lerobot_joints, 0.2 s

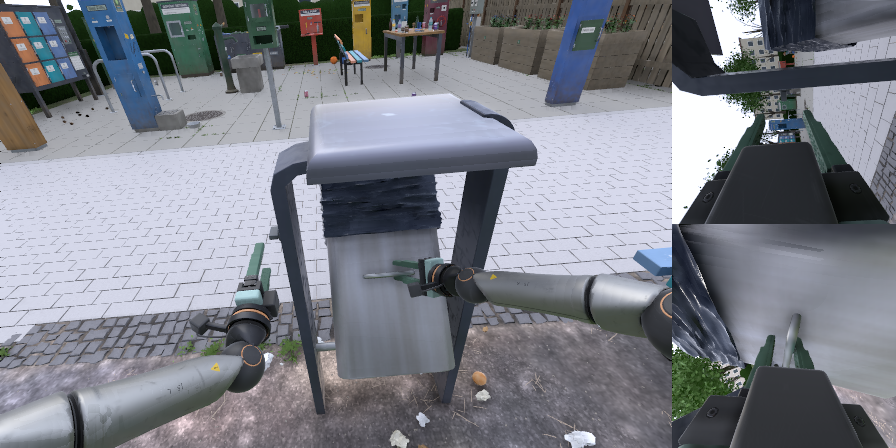R joints 81 1 -126 39 1 -4 -140, 730 12 576, 76 45 -47, -52 0 -85, 26. L joints 90 58 -122 101 -35 -53 41, 636 315 719, 100 0 2, 2 -1 -100, 56. Torso joints 47. Camera 136 163 1124, 83 0 -55, -5 -100 -7
{"right_j1.pos": 80.8, "right_j2.pos": 0.6, "right_j3.pos": -126.4, "right_j4.pos": 39.0, "right_j5.pos": 1.5, "right_j6.pos": -4.4, "right_j7.pos": -139.8, "right_grip.pos": 32, "left_j1.pos": 90.2, "left_j2.pos": 57.6, "left_j3.pos": -121.8, "left_j4.pos": 100.9, "left_j5.pos": -34.5, "left_j6.pos": -53.4, "left_j7.pos": 41.3, "left_grip.pos": 70, "t1.pos": 47.5}

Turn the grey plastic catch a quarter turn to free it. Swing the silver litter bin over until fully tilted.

{"right_j1.pos": 81.9, "right_j2.pos": 2.3, "right_j3.pos": -126.2, "right_j4.pos": 42.7, "right_j5.pos": 1.2, "right_j6.pos": -6.1, "right_j7.pos": -139.9, "right_grip.pos": 70, "left_j1.pos": 90.2, "left_j2.pos": 57.6, "left_j3.pos": -121.8, "left_j4.pos": 100.9, "left_j5.pos": -34.5, "left_j6.pos": -53.4, "left_j7.pos": 41.2, "left_grip.pos": 70, "t1.pos": 47.4}
